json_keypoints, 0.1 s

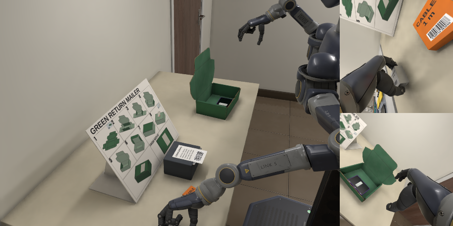R 414 -290 324, 19 7 -98, 92 34 21, 81, tips 15 -1 124, 24 94 125, 6 95 125, -10 40 66, -21 39 59. L 353 684 21, -3 59 -81, -100 -5 0, 58, tips 15 -9 125, 23 -82 125, 6 -82 125, -9 -40 66, -21 -39 59. Base. Camera 118 1141 742, 41 -75 -51, -89 -46 -2
{"right": {"points": [391.0, -298.2, 441.0, 368.1, -306.5, 313.2, 460.4, -272.8, 334.0], "thumb": [14.6, -1.0, 124.1], "index": [23.5, 94.4, 125.3], "middle": [6.3, 94.6, 125.1], "ring": [-9.7, 40.1, 66.0], "little": [-21.5, 39.4, 59.2]}, "left": {"points": [355.8, 613.2, 118.3, 313.7, 681.8, 21.1, 391.6, 685.5, 21.3], "thumb": [15.0, -9.3, 124.9], "index": [23.3, -82.3, 125.5], "middle": [6.2, -82.3, 125.2], "ring": [-9.5, -40.0, 66.3], "little": [-20.8, -39.4, 59.2]}, "base": [0.0, 0.0, 0.000]}

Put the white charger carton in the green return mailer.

{"right": {"points": [391.0, -298.2, 441.1, 368.0, -306.4, 313.3, 460.4, -272.7, 334.1], "thumb": [14.7, -0.9, 124.2], "index": [23.5, 94.6, 125.3], "middle": [6.2, 94.8, 125.0], "ring": [-9.8, 40.6, 66.5], "little": [-21.0, 39.5, 58.3]}, "left": {"points": [355.9, 613.4, 118.4, 322.5, 682.4, 21.2, 382.9, 685.3, 21.3], "thumb": [15.0, -12.0, 124.8], "index": [23.3, -79.5, 125.5], "middle": [6.2, -79.4, 125.3], "ring": [-9.5, -40.4, 66.2], "little": [-21.5, -39.3, 58.8]}}
